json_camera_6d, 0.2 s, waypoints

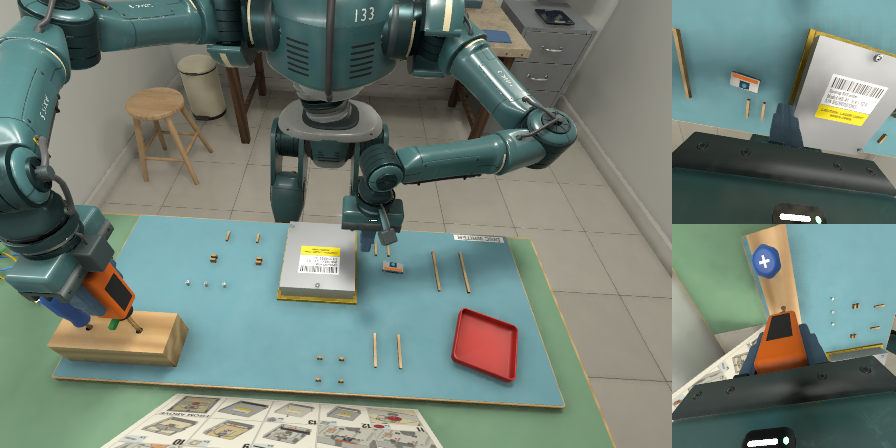R -327 95 479, -4 65 76, 4 -76 65, 42. L 62 44 712, -5 65 76, -100 -6 -1, 0. Base. Camera 662, 4 -64 -77
{"right": {"position": [-0.327, 0.095, 0.479], "rotation": [-0.998, -0.059, -0.005, 0.041, -0.757, 0.652], "gripper": 0.042}, "left": {"position": [0.062, 0.044, 0.712], "rotation": [-0.038, 0.761, -0.648, -0.998, -0.063, -0.015], "gripper": 0.000}, "base": [0.000, 0.000, 0.000]}

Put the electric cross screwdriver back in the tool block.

{"right": {"position": [-0.329, 0.110, 0.498], "rotation": [-0.998, -0.059, -0.005, 0.041, -0.759, 0.650], "gripper": 0.032}, "left": {"position": [0.062, 0.043, 0.712], "rotation": [-0.038, 0.761, -0.648, -0.998, -0.063, -0.015], "gripper": 0.000}, "base": [0.000, 0.000, 0.000]}
